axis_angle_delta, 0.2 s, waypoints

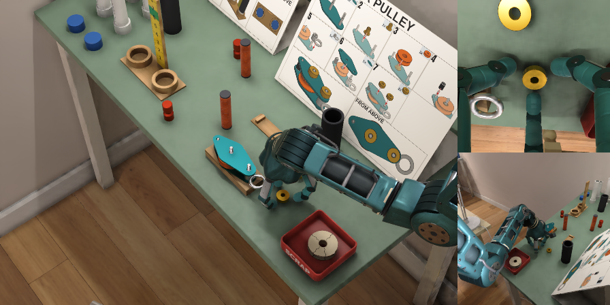R 467 59 20, 0 0 -100, -87 48 0, 43, tips 0 -30 153, 25 15 152, -26 15 152. Base. Camera -105 724 1316, 45 -41 -80, -70 -71 -3

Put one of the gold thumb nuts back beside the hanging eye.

position: 0.0 0.0 -0.4; rotation: 0.37 -0.90 -0.24 0.1; gripper: 4.3; index: 0.0 0.0 0.0; middle: 0.0 0.0 0.0
base: 0.0 0.0 0.0
